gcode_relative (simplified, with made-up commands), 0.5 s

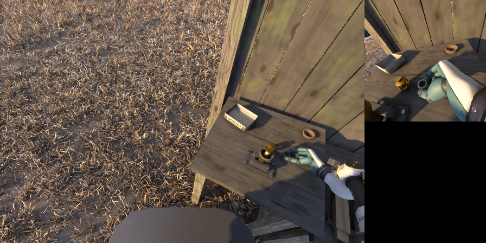R 434 -508 29, 44 69 -58, 84 -54 -1, 16, tips 16 24 125, 15 66 126, 7 45 63, -10 42 56, -22 42 51. Base. Camera 66 -5 738, 63 1 -78, 1 -100 0

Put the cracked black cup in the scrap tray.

G91 G1 X-24.8 Y-23.5 Z40.6 A-0.4 B0.3 C3.9 S45.2
M100 (thumb) -0.9 -19.2 0.1
M100 (index) -0.5 21.4 0.1
M100 (middle) 0.0 -1.5 8.1
M100 (ring) 1.2 -3.4 5.0
M100 (little) 0.3 -1.6 5.1
